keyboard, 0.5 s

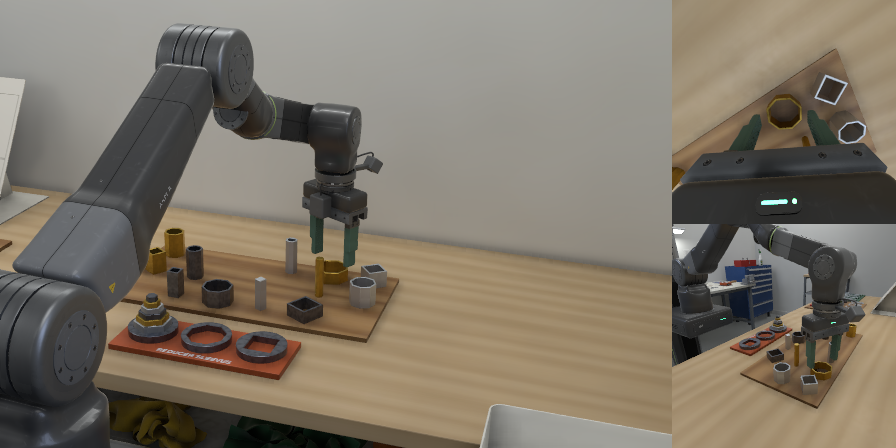R 13 619 1423, 0 100 0, 72 0 -70, 67. Base. Camera 1476, 1 37 93, 100 -3 0

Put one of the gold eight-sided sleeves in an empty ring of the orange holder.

> a1 f5
